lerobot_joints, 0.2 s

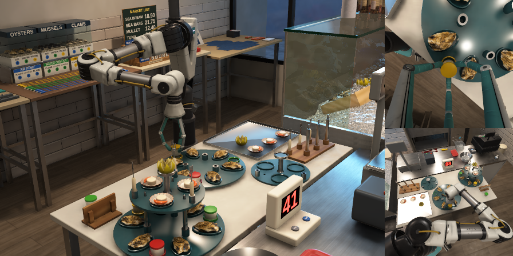R joints 103 135 -115 130 -108 84 -84, 131 -477 59, 0 0 -100, -13 -99 0, 36, tips 0 -24 199, 21 12 200, -22 12 200. Torso joints 479. Base. Camera 762 -2118 820, -30 88 -36, 95 31 -2
{"j1.pos": 102.7, "j2.pos": 134.9, "j3.pos": -115.0, "j4.pos": 130.2, "j5.pos": -107.7, "j6.pos": 83.7, "j7.pos": -84.3, "grip.pos": 21, "thumb_x.pos": 0.0, "thumb_y.pos": -24.5, "thumb_z.pos": 199.1, "index_x.pos": 20.8, "index_y.pos": 12.0, "index_z.pos": 199.5, "middle_x.pos": -21.7, "middle_y.pos": 11.9, "middle_z.pos": 199.8, "t1.pos": 479.4, "forward.pos": 0.0, "left.pos": 0.0, "turn_left.pos": 0.0}

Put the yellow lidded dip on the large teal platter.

{"j1.pos": 102.9, "j2.pos": 134.4, "j3.pos": -116.5, "j4.pos": 129.6, "j5.pos": -108.5, "j6.pos": 82.6, "j7.pos": -84.1, "grip.pos": 12, "thumb_x.pos": 0.0, "thumb_y.pos": -19.9, "thumb_z.pos": 198.2, "index_x.pos": 15.0, "index_y.pos": 8.2, "index_z.pos": 198.1, "middle_x.pos": -15.3, "middle_y.pos": 7.5, "middle_z.pos": 198.2, "t1.pos": 479.4, "forward.pos": 0.1, "left.pos": -0.3, "turn_left.pos": 0.0}
